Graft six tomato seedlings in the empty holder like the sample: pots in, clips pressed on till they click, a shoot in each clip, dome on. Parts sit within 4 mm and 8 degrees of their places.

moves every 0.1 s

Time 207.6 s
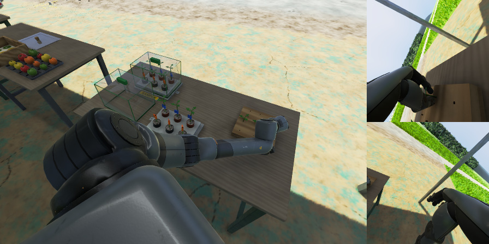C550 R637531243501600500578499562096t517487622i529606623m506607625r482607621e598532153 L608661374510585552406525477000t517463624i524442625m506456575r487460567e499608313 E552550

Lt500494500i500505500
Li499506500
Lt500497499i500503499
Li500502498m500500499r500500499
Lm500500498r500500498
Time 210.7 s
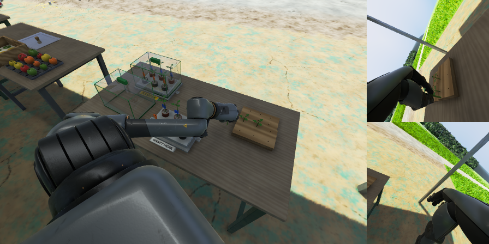C550 R637531243501600501578499562096t517487622i529606623m506607625r482607621e598532153 L546637369524584548403526503000t516460624i524445625m506456572r487460565e429593322 E552550

L461495498500505500500
L471496499500504500500
L480498499499503500500
L490499500
L496500500
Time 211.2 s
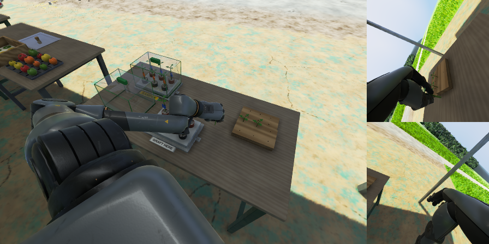C550 R637531243501600500578499562096t517487622i529606623m506607625r482607621e598532153 L534636369527585546404526509000t516460624i524445625m506456572r487460565e417580321 E552550

hold
hold
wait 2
L499500501
L499500502
hold
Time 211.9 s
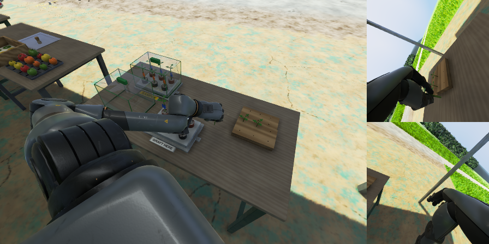C550 R637531243501600500578499562096t517487622i529606623m506607625r482607621e598532153 L534636369527585546404526509000t516460624i524445625m506456572r487460565e417579321 E552550

hold
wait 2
Le500513491
Le501523484
Le502526481
Le504527480
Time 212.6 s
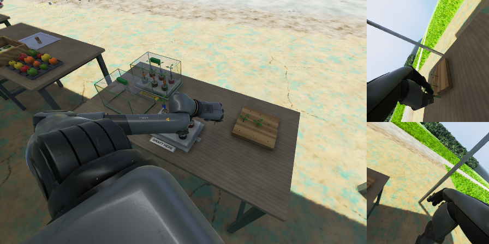C550 R637531243501600500578499562096t517487622i529606623m506607625r482607621e598532153 L534636369527585546404526509000t516460624i524445625m506456572r487460565e417587316 E552550

Le507529478
Le510531476
Le514533474
Le518533472
Le523532471
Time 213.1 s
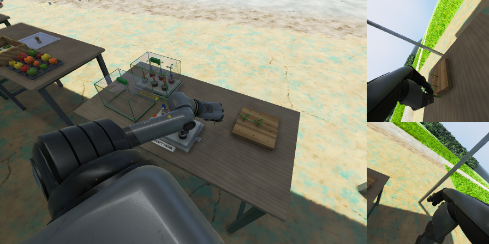C550 R637531243501600500578499562096t517487622i529606623m506607625r482607621e598532153 L534636369527585546404526509000t516460624i524445625m506456572r487460565e423603302 E552550

Le528531470
Le532530469
Le534526471
Le524516481
L500500500
